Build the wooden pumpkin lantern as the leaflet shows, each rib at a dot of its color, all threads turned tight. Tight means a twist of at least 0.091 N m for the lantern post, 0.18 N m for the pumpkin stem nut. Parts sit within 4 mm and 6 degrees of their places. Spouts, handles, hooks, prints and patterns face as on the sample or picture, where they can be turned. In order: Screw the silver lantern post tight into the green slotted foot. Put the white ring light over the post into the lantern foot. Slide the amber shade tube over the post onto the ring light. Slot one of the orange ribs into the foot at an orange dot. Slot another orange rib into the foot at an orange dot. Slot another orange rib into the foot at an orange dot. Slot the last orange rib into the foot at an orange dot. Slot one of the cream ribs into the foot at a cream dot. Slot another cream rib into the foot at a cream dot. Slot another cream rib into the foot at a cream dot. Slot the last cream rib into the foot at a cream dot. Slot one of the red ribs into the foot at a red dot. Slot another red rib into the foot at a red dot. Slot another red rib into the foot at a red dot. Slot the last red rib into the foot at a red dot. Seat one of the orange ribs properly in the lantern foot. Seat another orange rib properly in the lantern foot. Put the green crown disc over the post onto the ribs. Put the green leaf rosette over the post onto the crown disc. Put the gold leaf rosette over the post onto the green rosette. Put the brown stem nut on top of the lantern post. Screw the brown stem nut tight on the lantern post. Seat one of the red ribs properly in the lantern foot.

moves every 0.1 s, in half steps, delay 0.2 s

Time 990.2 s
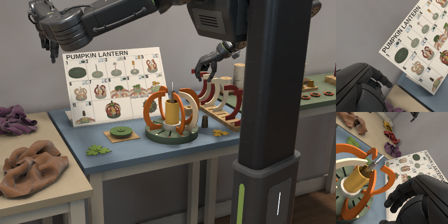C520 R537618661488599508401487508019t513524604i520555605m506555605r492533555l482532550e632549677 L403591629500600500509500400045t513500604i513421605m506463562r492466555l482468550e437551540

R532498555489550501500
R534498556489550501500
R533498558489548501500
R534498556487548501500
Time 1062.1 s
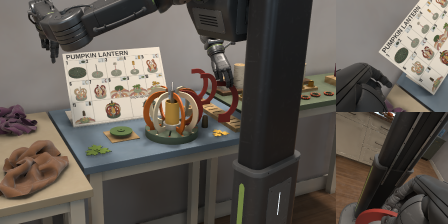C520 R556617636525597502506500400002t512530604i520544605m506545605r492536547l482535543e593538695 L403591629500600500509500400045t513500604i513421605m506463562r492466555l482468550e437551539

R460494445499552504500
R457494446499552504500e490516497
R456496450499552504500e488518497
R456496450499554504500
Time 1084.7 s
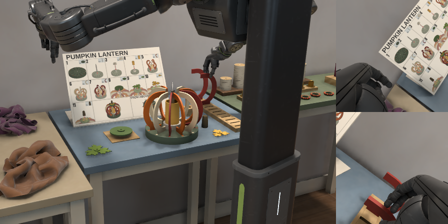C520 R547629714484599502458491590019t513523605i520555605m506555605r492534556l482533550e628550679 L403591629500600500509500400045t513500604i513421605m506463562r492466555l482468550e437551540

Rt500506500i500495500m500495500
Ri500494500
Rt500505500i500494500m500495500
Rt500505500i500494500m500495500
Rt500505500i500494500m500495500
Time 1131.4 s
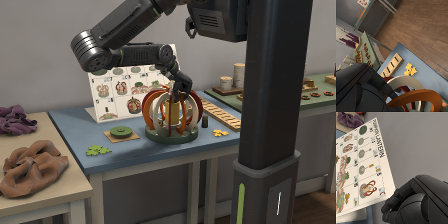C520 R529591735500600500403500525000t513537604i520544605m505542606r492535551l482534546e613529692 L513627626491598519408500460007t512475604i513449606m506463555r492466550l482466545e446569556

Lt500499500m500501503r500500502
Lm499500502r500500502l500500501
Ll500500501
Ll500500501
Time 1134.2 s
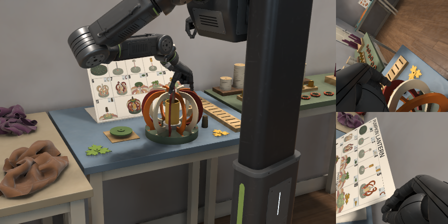C520 R529591735500600500403500525000t513537604i520544605m505542606r492535551l482534546e613529692 L513619626491598519408500460054t512505605i512415605m505463563r492466556l482467550e445567556

hold
L476490503497492497500t500498501i500508501
L449478510493484496500t500493501i500514494
L413466519490472493500t500490497i500516489
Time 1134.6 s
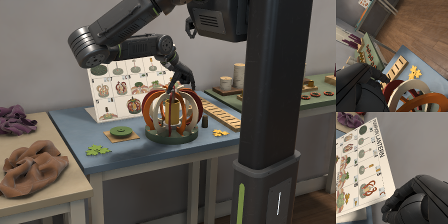C520 R529591735500600500403500525000t513537604i520544605m505542606r492535551l482534546e613529692 L513619626491598519408500460060t513510603i513411604m505463563r492466556l482467550e445567556

L386460525486464492500t500489493i500512487
L371470529484458489500t500492494i500509492
L368488531483456487500i500503497
L375524528484454485500t500502492i501503499
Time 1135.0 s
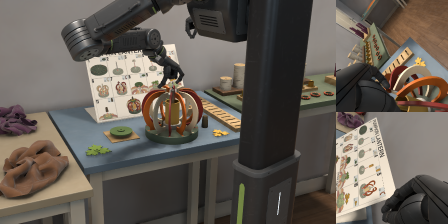C520 R529591735500600500403500525000t513537604i520544605m505542606r492535551l482534546e613529692 L500614629493599512415500447037t514496603i513431593m505463563r492466556l482467550e441561553

L385558525486454483500t499499488i500502500
L395590524488454484500t500492491
L405612520488456484500t500498500i500502500m500500499
L411624518488456484500t500497501i501505499m500500497r500500497l500500498e523538521
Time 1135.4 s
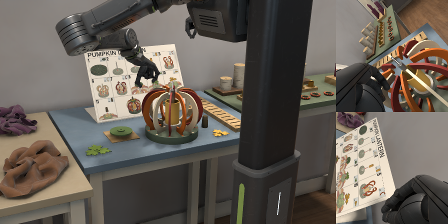C520 R529591735500600500403500525000t513537604i520544605m505542606r492535551l482534546e613529692 L481618633500600502431501428032t513494595i513435591m505463563r492466556l482467550e438557549

L416630515488458484500t500498498i500499500m501500500r499500500l500501500
L419630514489458486500t500499495i500499500m500500501l500500501
L425624514489460486500t500500496l500500501
L443610509492470491500t500497498i500499500
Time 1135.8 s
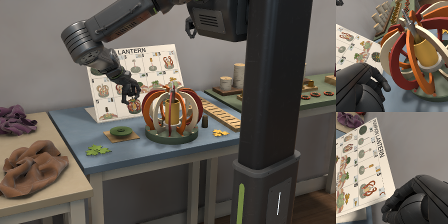C520 R529591735500600500403500525000t513537604i520544605m505542606r492535551l482534546e613529692 L467637636510599496449502414026t513489593i514437591m506464561r492466555l482468549e441562551

L465588505495480494500t501497499
L484558499t501497500
Lt500499500
L501512498
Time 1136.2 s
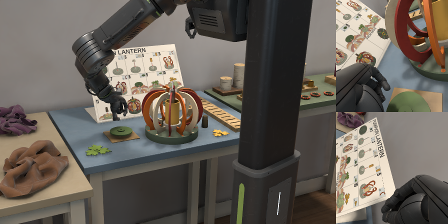C520 R529591735500600500403500525000t513537604i520544605m505542606r492535551l482534546e613529692 L458653638517598494464500407025t514487590i514435591m505463562r491466556l482467550e448570557

L502504499
hold
hold
hold
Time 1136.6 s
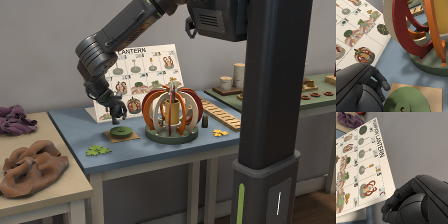C520 R529591735500600500403500525000t513537604i520544605m505542606r492535551l482534546e613529692 L458656638516598494465500406024t513486590i514435591m505463562r491466556l482467550e450572559

hold
hold
hold
hold
L500498500
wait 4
L500500492
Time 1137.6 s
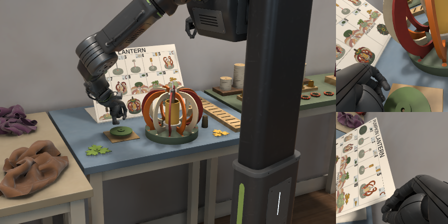C520 R529591735500600500403500525000t513537604i520544605m505542606r492535551l482534546e613529692 L458656639516598494464500407024t513486590i514435591m505463562r491466556l482467550e450573559

L499504487
L499520487
L500538492
L499544496
L501542498
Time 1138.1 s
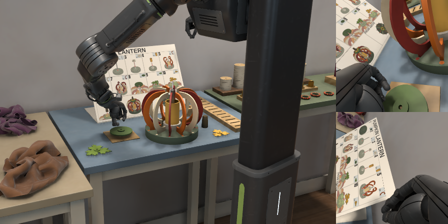C520 R529591735500600500403500525000t513537604i520544605m505542606r492535551l482534546e613529692 L457658637516598494465500407024t513486590i514435591m505463562r491466556l482467550e450573558

L501528498
hold
hold
Lt500498500i500503500
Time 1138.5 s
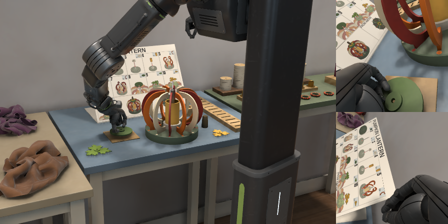C520 R529591735500600500403500525000t513537604i520544605m505542606r492535551l482534546e613529692 L457664637517598494464500407024t513486590i514435591m505463562r491466556l482467550e454577561

Lt500496500i500505500
hold
Lt501497500i501505500
Li501505500
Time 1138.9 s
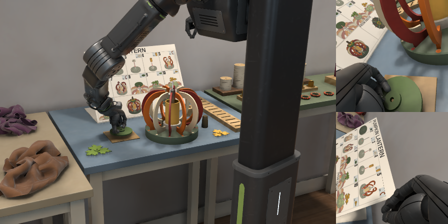C520 R529591735500600500403500525000t513537604i520544605m505542606r492535551l482534546e613529692 L457664637516598494464500407020t513484590i514439591m505463562r491466556l482467550e454577562

Lt500498500i500500501
Lt500497500i499499500
Lt500496500
hold
Lt501497500
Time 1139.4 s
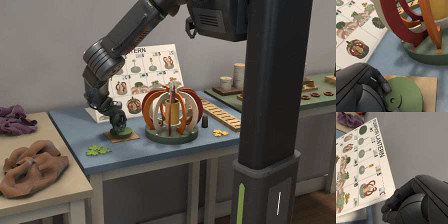C520 R529591735500600500403500525000t513537604i520544605m505542606r492535551l482534546e613529692 L457664637516598494464500407015t514479590i514440592m505463562r491466556l482467550e454577562

Lt500497500
Lt500499500
Lt500500499i501503499m500500499r500500499
Lm500500497r500500498l501500498
L501498498
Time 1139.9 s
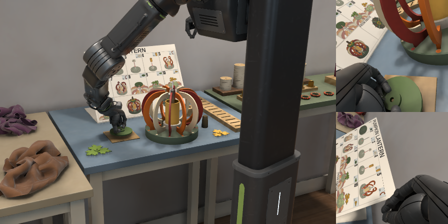C520 R529591735500600500403500525000t513537604i520544605m505542606r492535551l482534546e613529692 L457664637516598494464500407013t514477590i514440592m505463562r491466555l482467550e454577562

L501494498t500499500m500500497r500500498
L501488496i500502500m500500498r500500498l500500498
L501476498m500500498r500500498
L501468498
L501462498t500499499i500502499r500499499l500499499e474478488
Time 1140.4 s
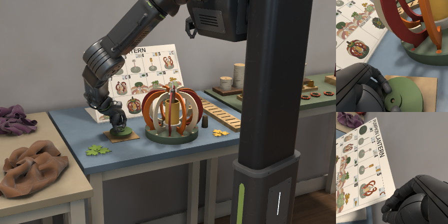C520 R529591735500600500403500525000t513537604i520544605m505542606r492535551l482534546e613529692 L457664637516598494464500407013t514478590i515442591m505463559r491466553l482467548e454577561

L501462498t500499500i500502500r500499499e476476489
L501472498t500501501i500500501m500500502r500500501l500500501
Lt500497501i500504501m500500505r500501504l501501504
Li500504500
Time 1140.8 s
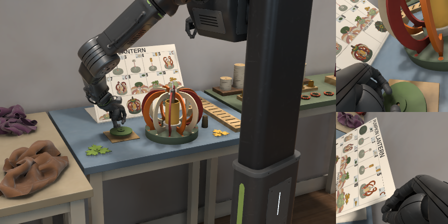C520 R529591735500600500403500525000t513537604i520544605m505542606r492535551l482534546e613529692 L457659637516599494464500407010t514476590i514444591m505463558r491466551l482466546e451574559

Lt500496500i500505500
Lt500497500i501505500
Li500505500
Li501505500
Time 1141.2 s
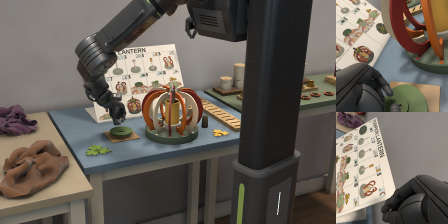C520 R529591735500600500403500525000t513537604i520544605m505542606r492535551l482534546e613529692 L457657637516598494464500407006t514474591i515447592m505464562r491467555l482467550e449572558

Lt500498500i501505500
Lt500497500i501505500
Lt500496500i500505500
Lt500500499i499497500
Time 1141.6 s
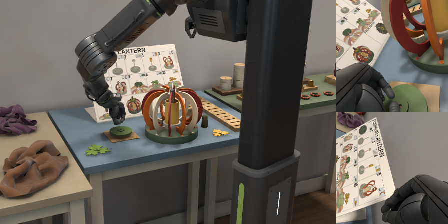C520 R529591735500600500403500525000t513537604i520544605m505542606r492535551l482534546e613529692 L457657637516598494464500407000t514471591i516453592m505464562r491466555l482467550e449572558

Lt500507500i498489500
Lt499513500i498483499
Lt499514500i498483500
Lt499511500
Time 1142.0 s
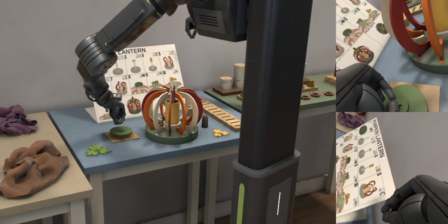C520 R529591735500600500403500525000t513537604i520544605m505542606r492535551l482534546e613529692 L457657637516598494464500407000t514471590i515452592m505463562r491466555l482467550e450572558

Li499494500
hold
hold
L501500498
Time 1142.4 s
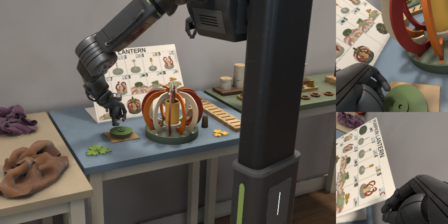C520 R529591735500600500403500525000t513537604i520544605m505542606r492535551l482534546e613529692 L457657637516598494464500407023t513485591i513436592m505463562r491466555l482467550e450572558

L501510498
L501522498
L501532498
L501536498
L501528498
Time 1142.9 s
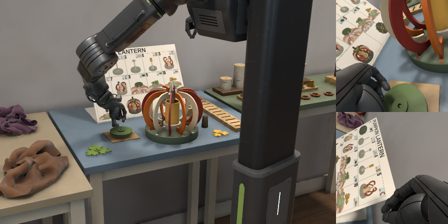C520 R529591735500600500403500525000t513537604i520544605m505542606r492535551l482534546e613529692 L457658637516598494464500407024t513486591i513435592m505463562r491466555l482467550e450573559

hold
hold
hold
L501500498
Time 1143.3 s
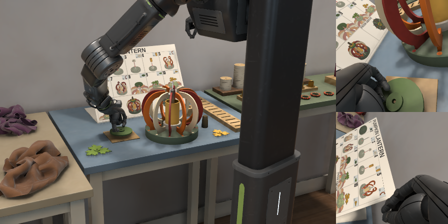C520 R529591735500600500403500525000t513537604i520544605m505542606r492535551l482534546e613529692 L457663637517598494464500407024t513486591i513435592m505463562r491466555l482467550e453576561

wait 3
L501500498
L501502496
L501504496
L501504496
L501506498
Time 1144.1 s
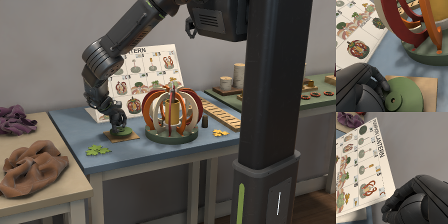C520 R529591735500600500403500525000t513537604i520544605m505542606r492535551l482534546e613529692 L457664637516598494464500407024t513486591i513435592m505463562r491466555l482467550e454576562

L501506498
L501498498
hold
hold
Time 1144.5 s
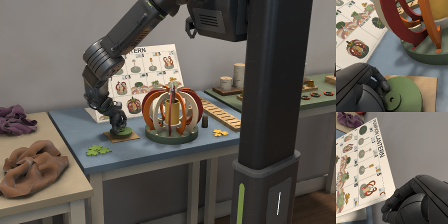C520 R529591735500600500403500525000t513537604i520544605m505542606r492535551l482534546e613529692 L457664637516598494464500407024t514486590i513435591m505463562r491466555l482467550e454577562

hold
hold
hold
Li500501500
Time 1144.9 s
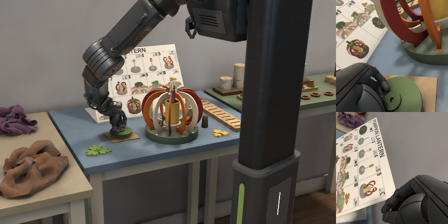C520 R529591735500600500403500525000t513537604i520544605m505542606r492535551l482534546e613529692 L457664637516598494464500407024t513486591i513435592m505463562r491466555l482467550e454577562

Lt501495500i501505500
hold
Lt500496500i500505500
Li501505500
Li501505500
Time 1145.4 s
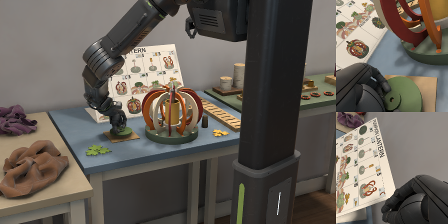C520 R529591735500600500403500525000t513537604i520544605m505542606r492535551l482534546e613529692 L457664637516598494464500407018t514482591i514439592m505463562r491466555l482467550e454577562

Lt500498500i500501500
Lt501497500i500499500
Lt501496500
Lt501496500
hold
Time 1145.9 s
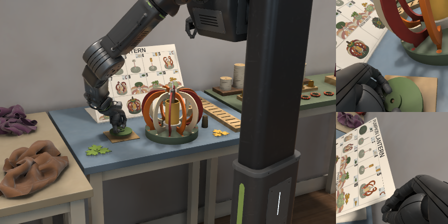C520 R529591735500600500403500525000t513537604i520544605m505542606r492535551l482534546e613529692 L457664637516598494464500407015t514480591i514442592m505463562r491466555l482467550e454577562

L501500498t500500499i500503499
Li500504499m500500498r500499498l500500498
L501502498m500500497r500500498
Lt500499499r500500497
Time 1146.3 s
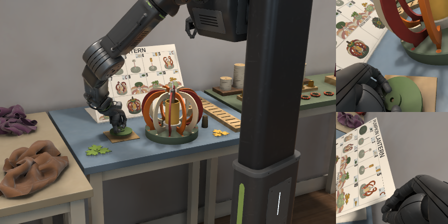C520 R529591735500600500403500525000t513537604i520544605m505542606r492535551l482534546e613529692 L457664637516598494464500407012t515477591i514441592m505463562r491466555l482467550e454577562

Lt500498500m500500497r500500498l500500498
hold
L501500496m500500498r500499498l500499498
Li501504499
Lt500497499m500500498
